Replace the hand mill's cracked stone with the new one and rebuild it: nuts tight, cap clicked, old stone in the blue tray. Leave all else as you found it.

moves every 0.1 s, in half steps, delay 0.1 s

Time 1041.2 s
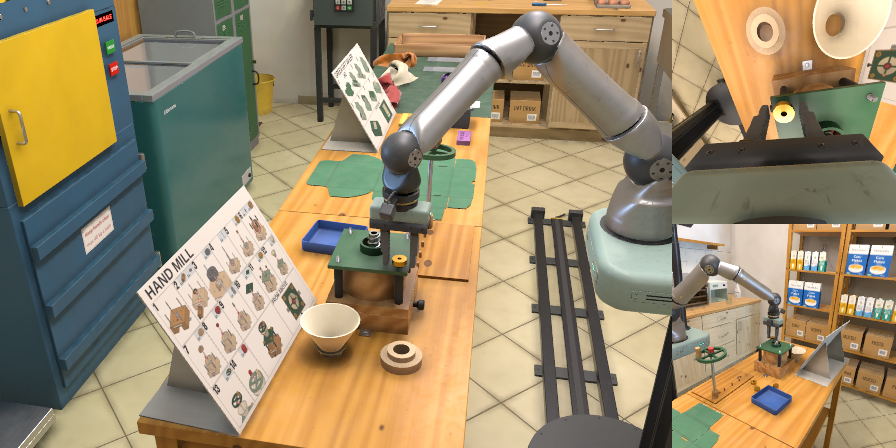C528 R529677546500600500407500537042e596578592

R500498500502618500500
R500500500500616500500
R500500498500616500500
R500500500500590500460
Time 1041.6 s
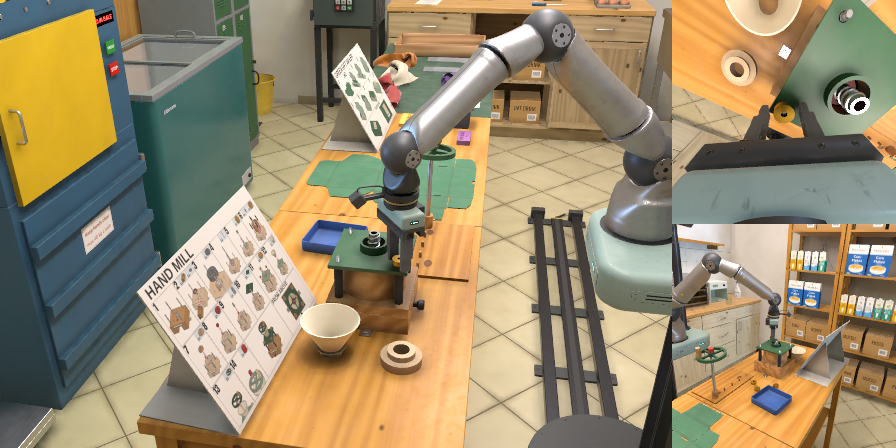C528 R529677546500600500472500596042e600575584

R500500500500542500460
R500500500500510500472
hold
R500500500500474500500
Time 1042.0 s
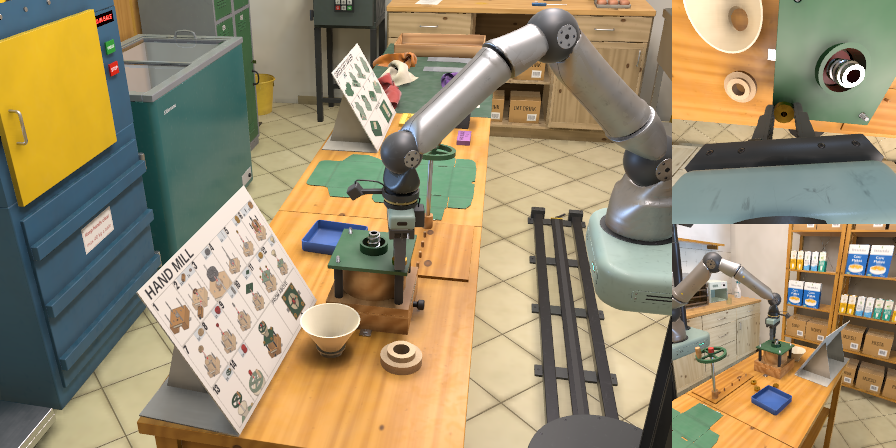C528 R529676546500600500502500600027e601574581

R500500500500432500500e489506525
R500500500500404500500
R500500500500396500500
R500500500500396500500
